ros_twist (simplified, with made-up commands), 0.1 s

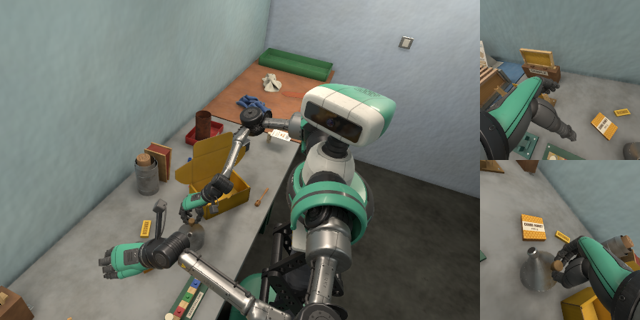R 439 32 116, 0 1 -100, 99 14 0, 17, tips 14 29 124, 22 62 126, 4 59 125, -13 54 122, -28 56 109. L 505 360 338, 20 -47 -86, -92 -40 1, 96, tips 15 12 123, 21 -105 124, 4 -106 125, -13 -107 122, -29 -105 102. Base. Camera 210 807 1085, 7 -77 -63, -98 -18 10

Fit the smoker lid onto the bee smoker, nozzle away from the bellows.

right_twist: {linear: {x: 0.001, y: 0.000, z: 0.071}, angular: {x: 0.00, y: 0.00, z: 0.00}}
right_gripper: {position: 0.002}
right_thumb: {thumb_x: 0.000, thumb_y: 0.000, thumb_z: 0.000}
right_index: {index_x: 0.000, index_y: 0.000, index_z: 0.000}
right_middle: {middle_x: 0.000, middle_y: 0.000, middle_z: 0.000}
right_ring: {ring_x: 0.000, ring_y: 0.000, ring_z: 0.000}
right_little: {little_x: 0.000, little_y: 0.000, little_z: 0.000}
left_twist: {linear: {x: 0.000, y: 0.000, z: 0.000}, angular: {x: 0.00, y: 0.00, z: 0.00}}
left_gripper: {position: 0.096}
left_thumb: {thumb_x: 0.000, thumb_y: 0.000, thumb_z: 0.000}
left_index: {index_x: 0.000, index_y: 0.000, index_z: 0.000}
left_middle: {middle_x: 0.000, middle_y: 0.000, middle_z: 0.000}
left_ring: {ring_x: 0.000, ring_y: 0.000, ring_z: 0.000}
left_little: {little_x: 0.000, little_y: 0.000, little_z: 0.000}
cmd_vel: {linear: {x: 0.000, y: 0.000}, angular: {z: 0.00}}
